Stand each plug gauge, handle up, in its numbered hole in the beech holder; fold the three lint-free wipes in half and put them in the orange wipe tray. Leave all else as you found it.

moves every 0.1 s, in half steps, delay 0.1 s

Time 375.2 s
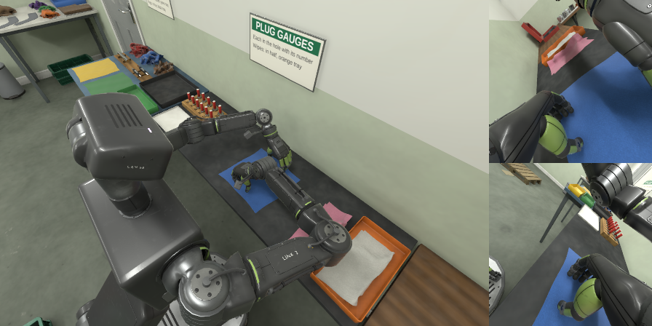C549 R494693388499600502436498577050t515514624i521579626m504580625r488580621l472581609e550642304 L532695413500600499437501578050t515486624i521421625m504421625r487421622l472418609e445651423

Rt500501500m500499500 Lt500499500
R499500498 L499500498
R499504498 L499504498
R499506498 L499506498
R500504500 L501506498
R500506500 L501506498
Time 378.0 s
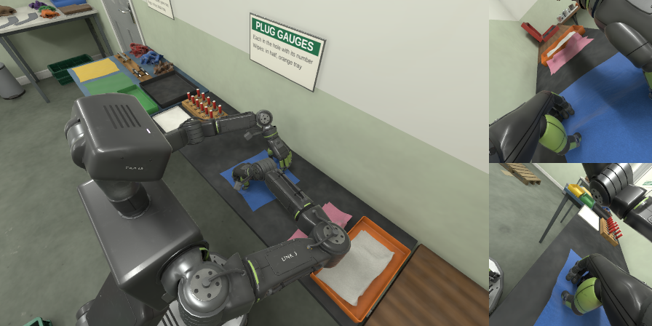C549 R494694388498600503436497577022t516531623i521568625m504569625r488565621l472567609e549643304 L532696413501600499437501578035t515477624i521427625m504426625r487428622l473426610e446652422

R501506496t499489501 Lr500503500l500503500
Rt499487502i501506500m500504500 L499506496500500500500t500493499i500503500
Rt499487503i501506501m500503501 Lt500501501r500503500l500503500
Rt499486503 Lt499504502m500501501r500503500l500503500
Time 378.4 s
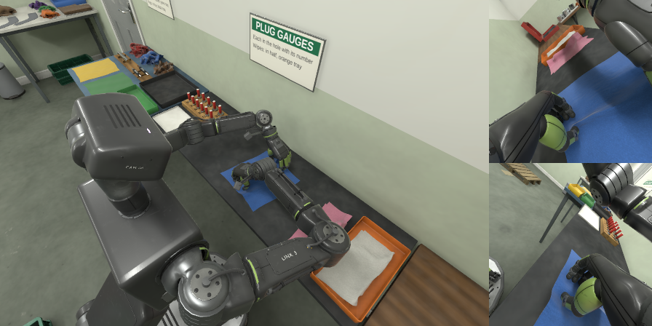C549 R494694388498600502436497577029t516528623i521572625m504572625r488573621l472575609e549643305 L532696413501600499437501577020t516466622i521434624m504430624r487432622l473430610e446652422

R502508494t499492502r500497500l500497500 Li500499500
Rt500501500i500496499m500498499r500495500l500495500 L498506499t500504501r500499500l500500499
R504508493t500508498i499492499m500496499 Lt499507501i500497500m500499500r500496500l500496500
Rt501511498i499491499m500496499 L498508499t499509501i500496501r500494500l500494500
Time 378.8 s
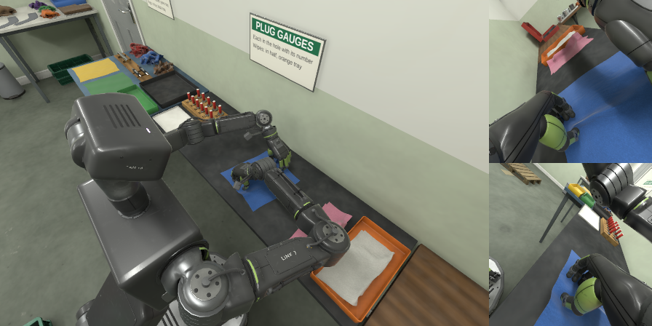C549 R494694388499600502436498577029t515529623i521573625m504573625r488570621l472572609e549642305 L532696413501600499437501577021t516468623i521433624m504431625r487434622l473432609e446652422

Rt501510498i500493499m500496500r500498500 Lt499507502i500499501m500501501r500498500l500497500
R501506498t501509497i500492498m500496499r500498500l501498500 Lt499508502
Rt500504499r500497500l501497500 L496506501t500502501m500500501r500505500l500505500
Rt499498501i500495499m500498500r500497500l500497500 Lt500495499i500502499m500501499r500505500l500505500
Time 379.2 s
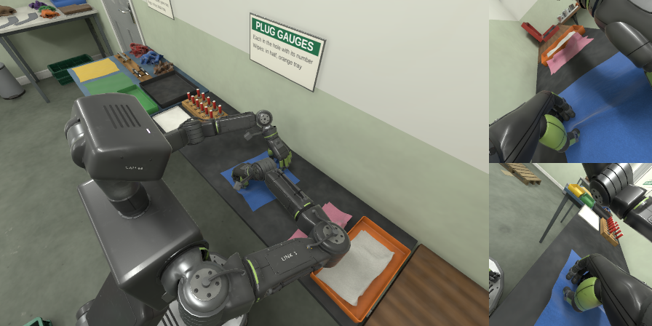C549 R494694388498600502436497577013t517540620i521568624m504568624r488567621l472569609e549643304 L532696413501600499437501577023t516470623i521433625m504431625r487431622l473429609e446652422

Rt499494502i500498500m500500501l500498500 Lm500502499l500505500
R502506494t499493503m500501501l500498500 Lt500498500i500501500m500501500r500502500
Rt499494502i500499501r500499500 Lt500500501
R502508494 Lt500502501i500499501
Rt500494501r500499500l500499500 Lt500500501i500500501m500501500r500501500
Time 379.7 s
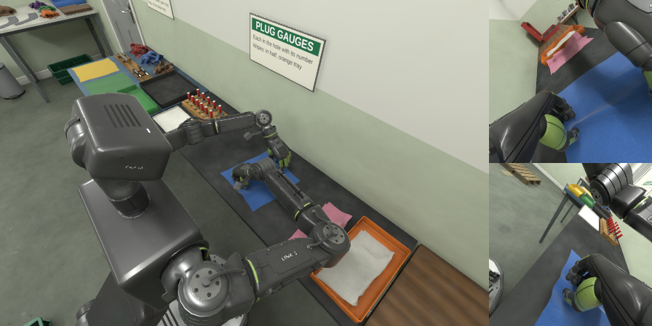C549 R494694388498600503436497577015t516537622i521568625m504567625r488564621l473566609e549643304 L532696413501600499437501577020t515468623i521434625m504432625r487436622l472434609e446652423

Rt500494501r499500500l500501500 Lt500495499i500503500m500503500r500502500l500501500
R501508496t500493502i500497501m500497501r500501500 Lt500494498i500503499l500502500
Rt500501500i500498499m500499500r500499500l500499500 Lt501487496i500507498m500505499r500502500
R503508495t501508498i500495498m500498499 L498506499t501490497l500502500
Rt501513496i500492497m500497498r500498500l500497500 Lt500494499i500505499
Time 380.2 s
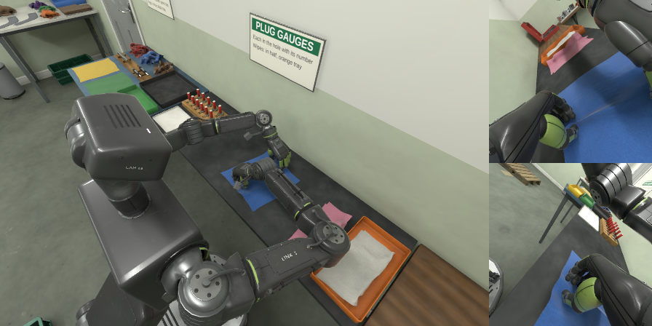C549 R494694389498600503436497577017t516534623i521566625m504567625r488564621l472566609e549643305 L532696413501600499437501577008t516460621i521438624m504435625r487438622l472436609e446652423

R502506494 L498506501t500497499i500503499r500501500
Rr500499500 Lt500497499i500503499m500504499r500502500l500502500
Rm500497500 Lt500496499
R499506496t500504499 L496506501
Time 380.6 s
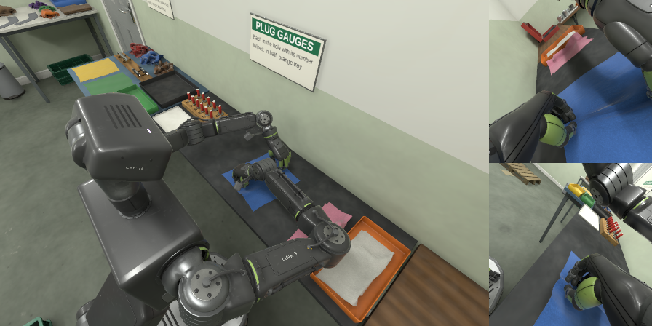C549 R494694388498600502436497577004t516544620i521562624m504564624r488562621l472563609e549643304 L532696413501600499437501578002t516456620i521441623m504436624r487440622l472438609e446652422

Ri500496499r500499500 Li500503500m500503500
Ri500495499 Lt500496499i500505500r500501500l500501500
Rt501504499m500499500r500499500l500499500 L498508501i500505499m500501500
R499508496 Lt500495498i500505499m500502500r500502500l500502500
Rt501505499m500499500r500499500 L496508501i500506499r500502500
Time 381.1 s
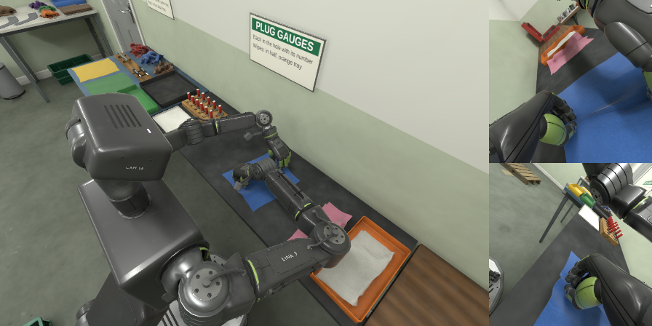C549 R494694388498600503436497577003t516544620i521562624m504562624r488561621l472563609e549643304 L532696413501600499437501577000t516455621i521441624m504440624r487441622l472439609e446652422

Ri500494499m500499500l500499500
R499506496r500499500 Lt500494498i500506498m500502500l500501500
Rt500506498m500498500r500499500l500499500 L496508501r500501500
Ri499493499r500498500l500499500 Ll500501500
Rl500499500 L496506501i499507498r500501500
Rt501506498m500499500l500498500 Lm500502499
Rt501507498i500492498m500498500r500499500 Lr500501500
Rr500499500 Lt501494498i500507498l500501500
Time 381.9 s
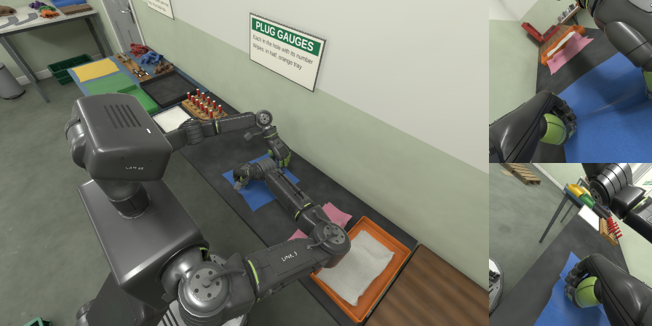C549 R494694388498600503436497577000t515546621i520561625m504559624r488558621l472560609e549643304 L532696413501600499437501577000t516454621i520441625m504441624r487444622l472442609e446652422

Rt501507497r500498500l500499500
Rt501508497i500491497m500498499l500498500
R499508496
L496508501
Rt501507497 Lm501503500
R499504496t501502499i500494498m500500501r500501500l500502500
R499500496t500492502i500499500m500503501r500505500l500506500 Lt500493497m500503499
R499496496t500485503i500502500m500505501r500507500l500507500 Li500508498r500501500
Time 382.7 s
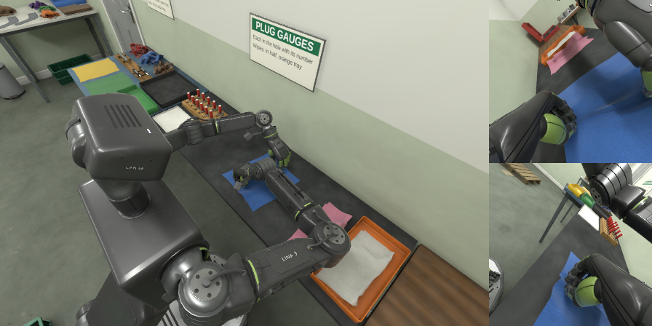C549 R494694388498600502436497577000t516546621i521560625m504559624r488557621l472559609e549643304 L532696413501600499437501577000t516454621i521441625m504442625r487444622l472443609e446652422

R499492496t499482503i500505501m500506501r500508500l500508500
R502490494i500507501m500506501r500507500l500506500
R503490495502500501500t500492500i500505500r500505500l501505500 Ll501501500
R505490495501500502500t500495500i500505500m500505500r500505500l501505500
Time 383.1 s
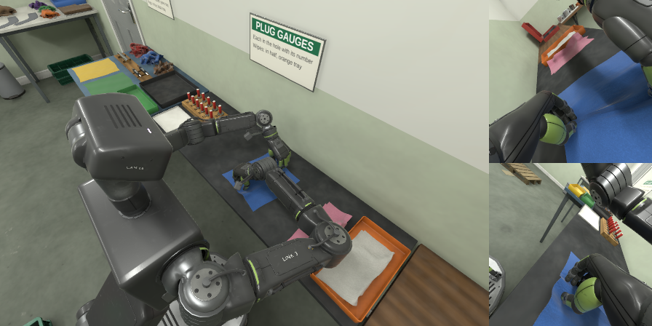C549 R495693387499600502436498577022t515528624i521566626m504565625r488566621l472568609e550642304 L532696413501600499437502577000t516454621i521441625m504442624r487445622l472443609e446652422

R504494493501500502500
R504500493
hold
R501504498
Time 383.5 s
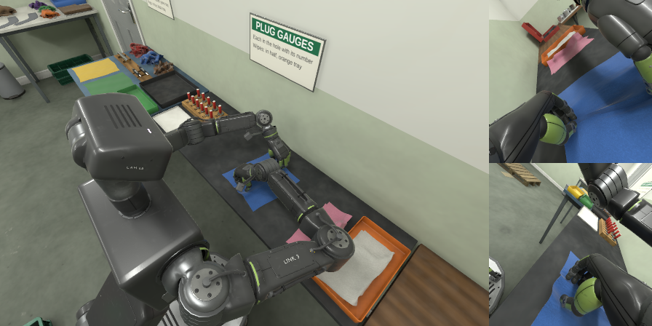C549 R496692386497600503436496577029t515525624i521569626m504569625r488570621l473572609e550642302 L532696413501600499437501577000t516455621i521441625m504442624r487445622l473444609e446652422

R499506498
R499504498
hold
R500500500
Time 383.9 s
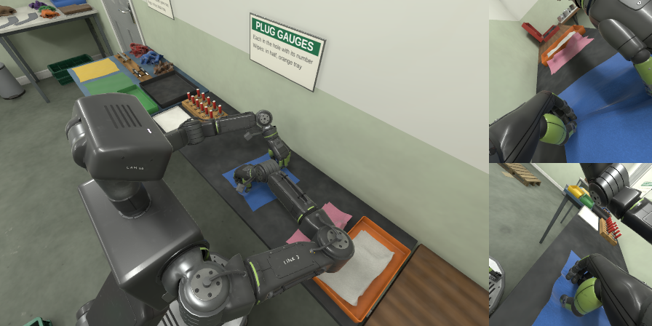C549 R496693386497600503436496577030t515525624i521569626m504569625r488570621l473572609e550643301 L532696413501600499437501577000t516454621i521441625m504442624r487445622l473444609e446652422

hold
hold
R498496501
R495492503
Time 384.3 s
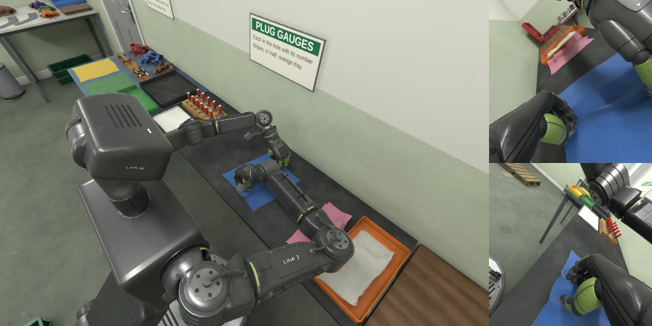C549 R496693386497600503436496577030t515525624i521569626m504569625r488570621l473572609e550643302 L532696413501600499437501577000t516454621i521441625m504442624r487445622l473444609e446652422

R495492503
R495496505
R495500505502500501500
R495502503
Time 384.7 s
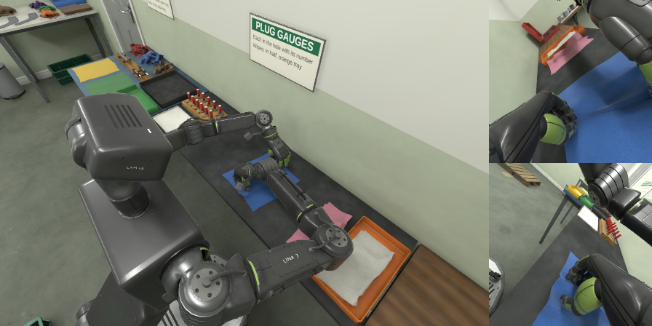C549 R495692387497600503436496577030t515525624i521569626m504569625r488570621l473572609e550643303 L532696413501600499437502577000t516454621i521441625m504442624r487445622l473444609e446652422

hold
hold
hold
R499502498
R498504499
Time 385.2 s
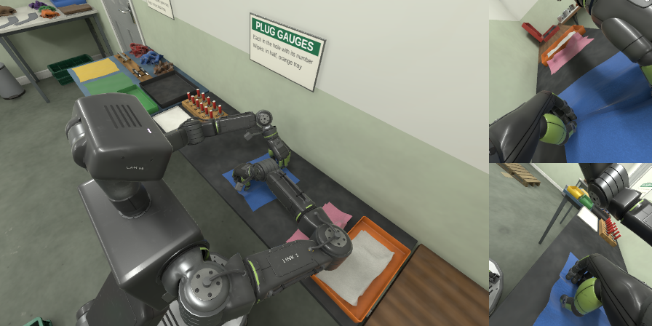C549 R495693388497600504436495577030t515525624i521569626m504569625r488570621l473572609e550643303 L532696413501600499437502577000t516454621i521441625m504442624r487445622l473444609e446652422

R500506500
R500506500
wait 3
R499508498
R498506499t500504500i500497500m500499500r500494500l500494500
Rt500511498i500494499m500497499
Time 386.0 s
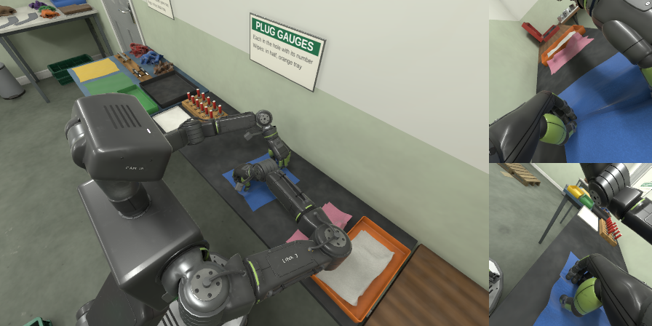C549 R495694388497600504436496577030t515524624i521569626m504569625r488570621l473572609e550643303 L532696413501600499437501577000t516454621i521441625m504442624r487445622l473444609e446652422

Rt501517496i500491498m500496499
R496506501t501519495i500492498m500495499r500497500l500497500
Ri500494498r500498500
R495502503t501509498i500495499m500497500r500497500l500497500
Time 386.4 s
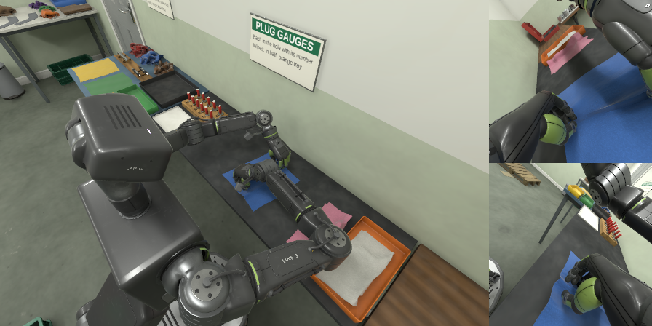C549 R495694388497600503436496577012t516536622i521561624m504566624r488564621l473566609e549644303 L532696413501600499437501577000t516455621i521441625m504442624r487445622l473444609e446652422

R498502501m500498500r500497500
Rt500504499i500496499m500498500r500497500l500497500
R496504499t500505499i499495499m500497500r500497500l500497500
R496504501
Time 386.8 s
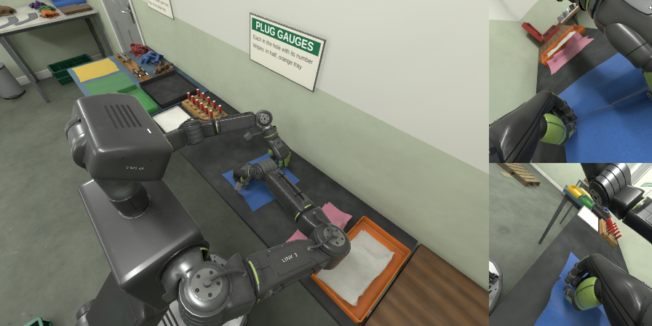C549 R494694388497600504436495577004t516542621i521559624m504562624r488560621l473562609e549644304 L532696413501600499437501577000t516455621i521441625m504442624r487445622l473444609e446652422

Rr500498500
R496506499t501506498i500495499m500498500r500498500l500498500
R496506501
Rt501507498i500495499m500498500
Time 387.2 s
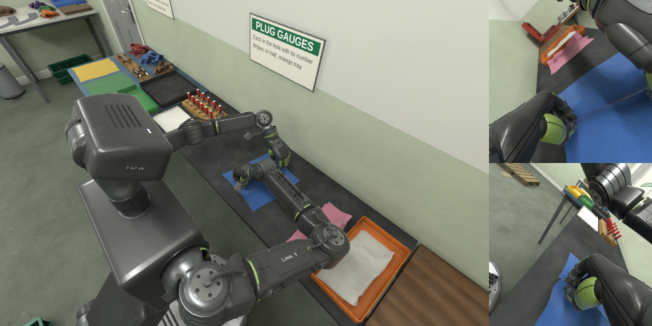C549 R494694389497600504436495577001t516542621i520557624m504559624r488557621l473559609e549644304 L532696413501600499437501577000t516455621i521441625m504442624r487445622l473444609e446652422

R496506501i500495499r500499500l500499500
Rm500498500r500499500l500499500
R496504499t501508497i500494498r500498500l500498500
hold
R496506499m500499499
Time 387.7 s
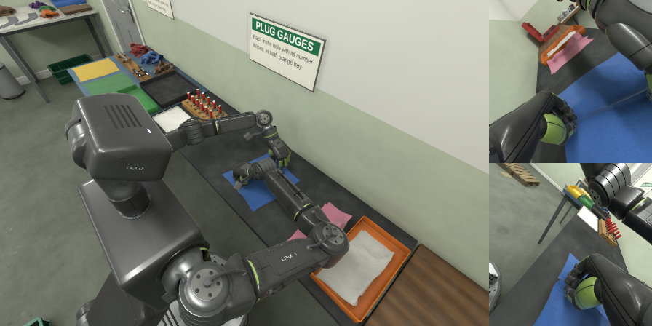C549 R494694390497600504436495577000t515543621i521557624m504557624r488555621l472557609e549644305 L532696413501600499437501577000t516455621i521441625m504442624r487445622l473444609e446652422

Ri500494498
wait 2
R497502497 L494506500
R497498497 L494502500
R499496498 L494498500
R501490498 L494492500
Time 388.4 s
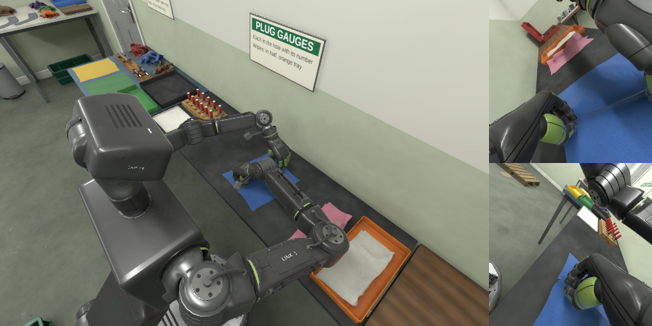C549 R494694390497600504436495577000t516543621i521557624m504558624r488555621l472557609e549644305 L532696413501600499437501577000t516454621i521442625m504442624r487445622l473444609e445652423

R501486498 L494486498
R501482498m500498500 L497482497
R501480498498500499500 L497480497
R501476496 L496476499
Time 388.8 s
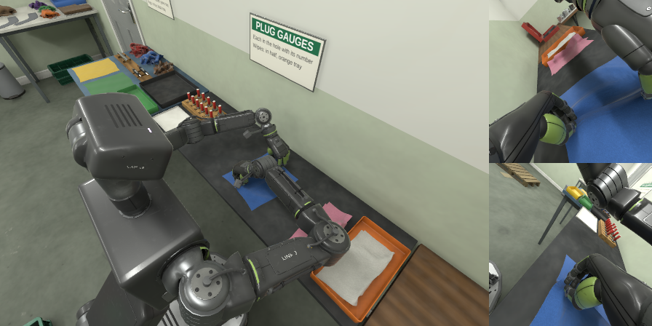C549 R494691390497600503436496577000t516543621i521557624m504557624r488555621l472557609e549643305 L531693413500600499437501577000t516454621i522442625m504444624r487445622l473444609e445651423

R501472496t501508498i499493498r500499500l500499500 L498472499
R501472496 L498472499
R501482498m500498499 L498482499
Rt501509497i500492497r500499500l500499500 L498492499
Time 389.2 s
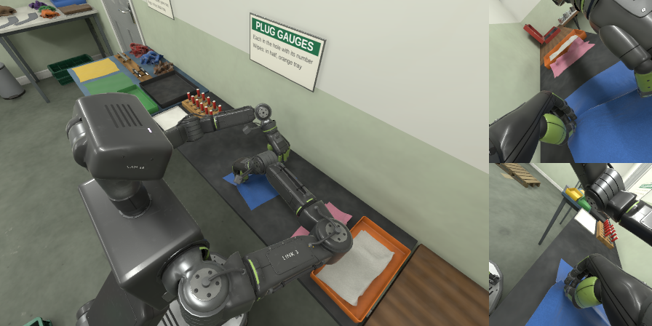C549 R494686389497600503436496577000t516544622i520557625m504557624r488554621l472556609e550640305 L531688413500600499437501577000t516454621i522442625m504444624r487445622l473444609e445649424

Ri500491497m500497499r500499500l500499500
hold
Rr500499500l500499500
hold
Rr500499500
R499496498 L499496498
R499492498t501509496 L499492498
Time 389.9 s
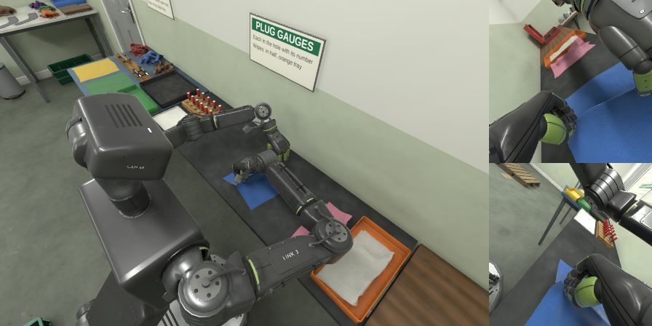C549 R494686389497600502436496577000t516544622i521557625m504556624r488552621l472554609e550640305 L531688413500600499437501577000t516454621i522442625m504444624r487445622l473444609e445649424

R501484496 L499484498
R501474496 L498474499
R501466496501500498500 L498464499
R501460496 L498458499502500501500
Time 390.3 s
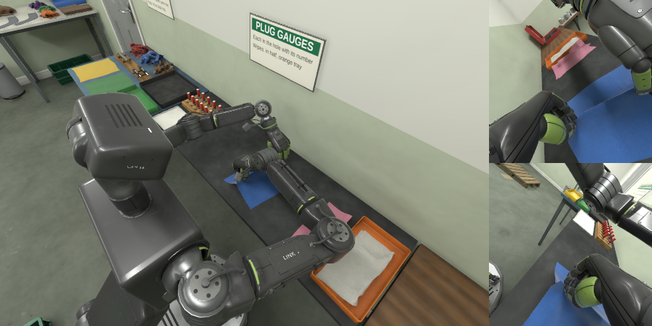C549 R494682389497600502436496577000t516544622i521557625m504556624r488552621l472554609e550638305 L531684414500600499437501577000t516454621i522442625m504444624r487445622l473444609e445648425

R503456497498500499500 L498456501
R503456495 L498456501
R501454496e501472502 L496456499
R501454496e501470502 L496454499
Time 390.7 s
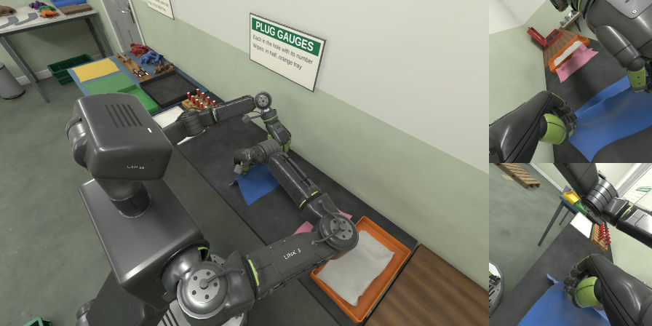C549 R495673388498600502436497577000t516544622i521557625m504556624r488552621l472554609e551633305 L530675414500600500437500577000t516454621i522442625m504444624r487445622l473444609e446644426

R502454494501500498500 L498452499
R502456494499500498500 L498454499
R501454496 L498452499
R503454497 L498454501501500502500
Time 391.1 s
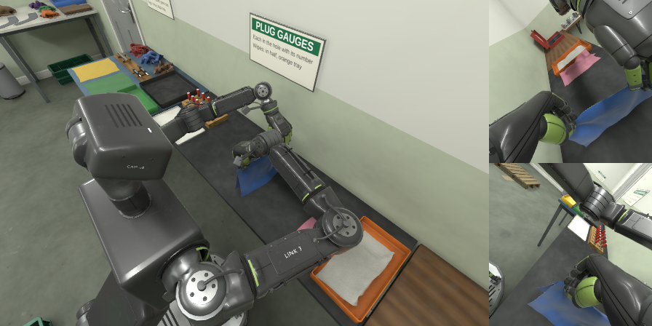C549 R496663388499600501436499577000t516544622i521557625m504555624r488552621l472554609e551627305 L530665415500600500437500577000t516454621i522442625m504444624r487445622l473444609e447639426

R503454495 L498454501
R503456495 L498454499e506470500
R501460496 L496458499e502472501
R501464496499500498500 L496464499
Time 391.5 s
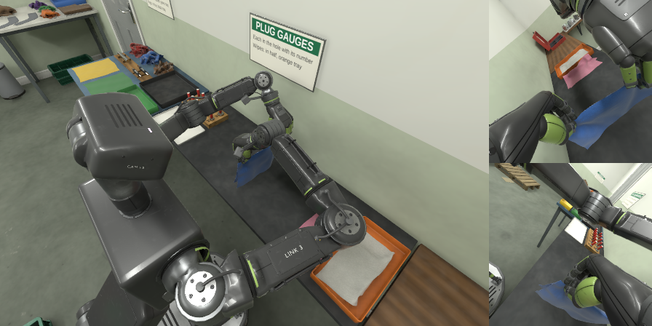C549 R496653387499600501436499577000t516544622i521557625m504555624r488552621l472554609e551622306 L530655415499600501437499577000t516454621i522442625m504444624r487445622l473444609e448633426

R501470496 L498470499
R499480498 L499480498
R499486498 L499486498
hold
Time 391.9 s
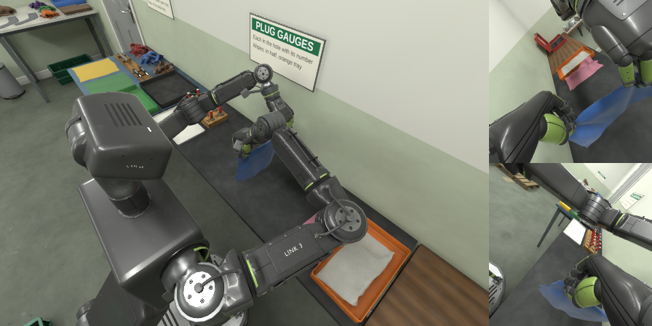C549 R497648387500600500436500577000t516544622i521557625m504555624r488552621l472554609e550618306 L529650416499600501437499577000t516454621i522442625m504444624r487445622l473444609e449629426

hold
hold
hold
hold
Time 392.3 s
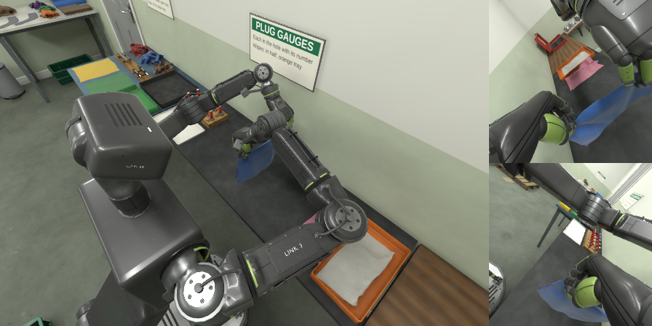C549 R497647387500600500436500577000t516544622i521557625m504555624r488552621l472554609e550618306 L529650416499600501437499577000t516454621i522442625m504444624r487445622l473444609e449629426

hold
hold
hold
hold
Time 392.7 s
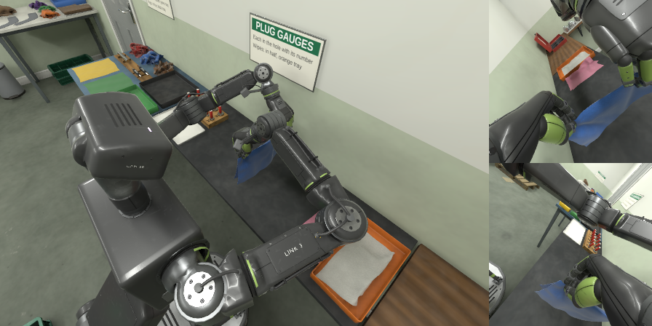C549 R497648387500600500436500577000t516544622i521557625m504555624r488552621l472554609e550618306 L529650416499600501437499577000t516454621i522442625m504444624r487445622l473444609e449629426

hold
hold
hold
hold
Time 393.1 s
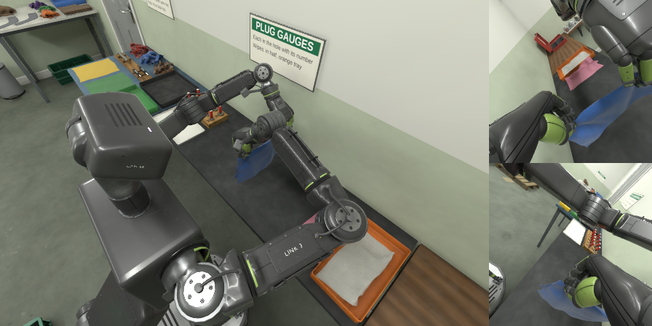C549 R497648387500600500436500577000t516544622i521557625m504555624r488552621l472554609e550618306 L529650416499600501437499577000t516454621i522442625m504444624r487445622l473444609e449629426

hold
hold
B500498500
B500491500
B500481500
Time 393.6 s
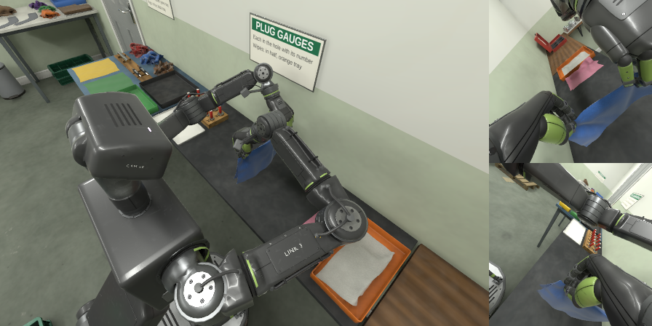C549 R497648387500600500436500577000t516544622i521557625m504555624r488552621l472554609e551618306 L530650416499600501437499577000t516454621i522442625m504444624r487445622l473444609e449629426

B500470499
B499460498
B499452498
B499446499
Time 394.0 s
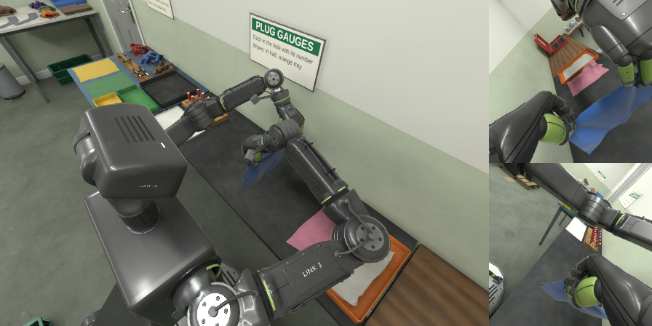C549 R506648375500600500436500577000t516544622i521557625m504555624r488552621l472554609e558618295 L539650404499600501437499578000t516454621i522442625m504444624r487445622l473444609e458629416

B500441499
B500438499
B499437498
B499437498
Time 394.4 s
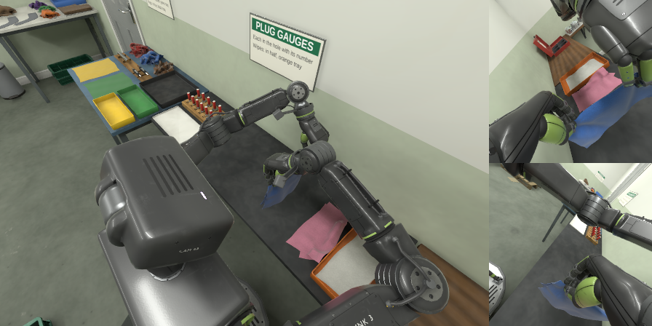C549 R523648354500600500436500577000t516544622i521557625m504555624r488552621l472554609e574618276 L556650383499600501437499578000t516454621i522442625m504444624r487445622l473444609e474629396

B499439498
B499442498
B499448498
B500455499
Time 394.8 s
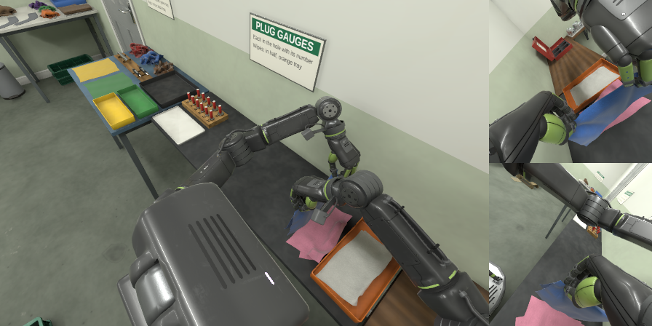C549 R541647332500600500437500578000t516544622i521557625m504555624r488552621l472554609e591618253 L574650360499600501438499578000t516454621i522442625m504444624r487445622l473444609e491629375

B500464499
B500473499
L495498503 B500484500
B500493500
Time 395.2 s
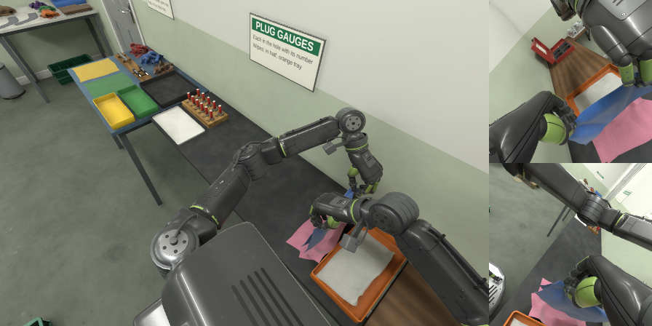C549 R550648320500600501437499578000t516544622i521557625m504555624r488552621l472554609e601618240 L584650348499600501438498578000t516454621i522442625m504444624r487445622l473444609e502629361

hold
hold
hold
hold
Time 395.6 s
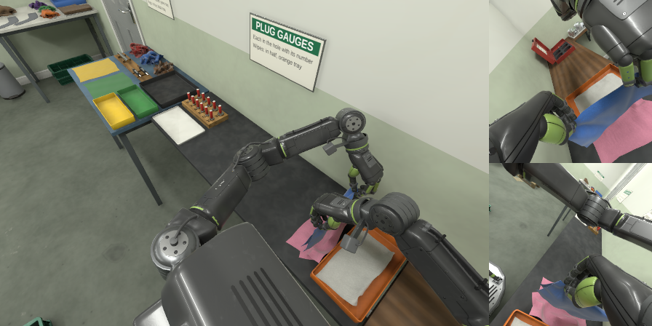C549 R550648320500600500437500578000t516544622i521557625m504555624r488552621l472554609e603618239 L583650349499600501438499578000t516454621i522442625m504444624r487445622l473444609e503629360

hold
hold
hold
hold
